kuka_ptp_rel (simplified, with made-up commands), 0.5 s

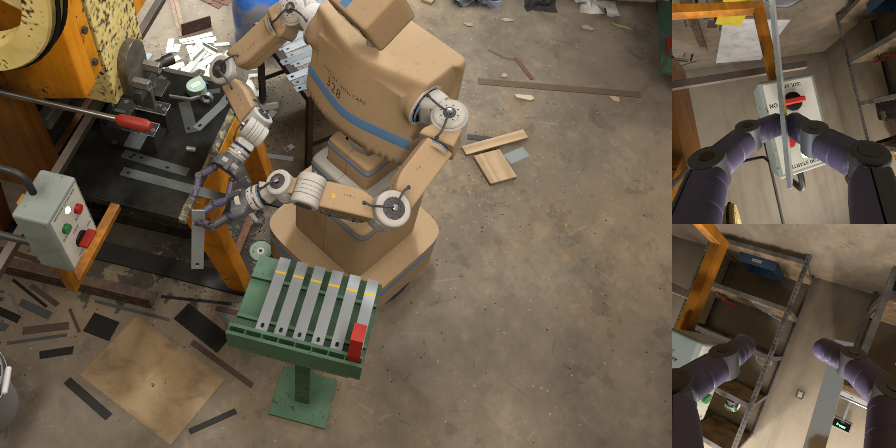R joints 48 28 -84 108 46 -63 -75, 535 -119 103, 90 12 -42, -28 90 -33, 41, tips 0 -29 146, 0 29 147. L joints 80 16 -63 79 -40 -32 -19, 640 21 256, 73 -52 -45, 65 74 19, 0, tips 0 7 145, 0 -5 146. Torso joints 321. Base. Camera 1111 885 1655, -42 -37 -83, -71 70 5

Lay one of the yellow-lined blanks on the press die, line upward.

R: PTP_REL {A1 -0.13, A2 -0.06, A3 -0.01, A4 -0.25, A5 -0.13, A6 0.20, A7 0.16}
R: GRIP(41.6)
L: PTP_REL {A1 -3.34, A2 -7.80, A3 3.49, A4 -0.93, A5 -0.39, A6 -10.95, A7 18.19}
SET_torso({t1 1.2})
